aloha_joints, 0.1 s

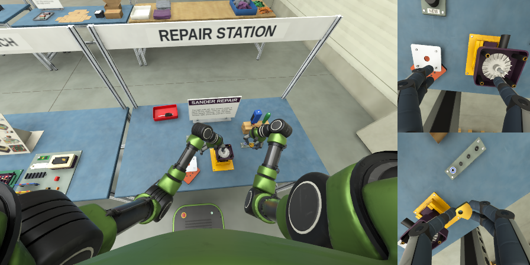R joints 28 4 106 39 -101 107, 471 -353 174, -1 -2 -100, -56 -83 2, 21, tips 0 -21 145, 12 18 146, -12 17 146. L joints -36 11 96 30 -83 130, 446 -109 174, 0 3 -100, 2 -100 -3, 112, tips 0 65 146, 12 -63 147, -12 -64 147. Torso joints 813. Base. Head -4 58. Camera 102 -6 944, 53 -4 -85, -7 -100 0
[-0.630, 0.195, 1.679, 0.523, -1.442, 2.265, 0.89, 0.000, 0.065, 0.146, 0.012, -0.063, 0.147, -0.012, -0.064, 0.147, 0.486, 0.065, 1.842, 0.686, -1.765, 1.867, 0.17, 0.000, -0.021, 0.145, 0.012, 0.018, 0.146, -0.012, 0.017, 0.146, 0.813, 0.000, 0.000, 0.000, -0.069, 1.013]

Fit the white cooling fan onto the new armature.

[-0.499, 0.077, 1.815, 0.587, -1.515, 2.168, 1.00, 0.000, 0.071, 0.146, 0.012, -0.071, 0.147, -0.012, -0.070, 0.147, 0.463, 0.051, 1.856, 0.692, -1.799, 1.824, 0.05, 0.000, -0.005, 0.139, 0.012, 0.001, 0.140, -0.012, 0.005, 0.141, 0.813, 0.000, 0.000, 0.000, -0.070, 1.013]
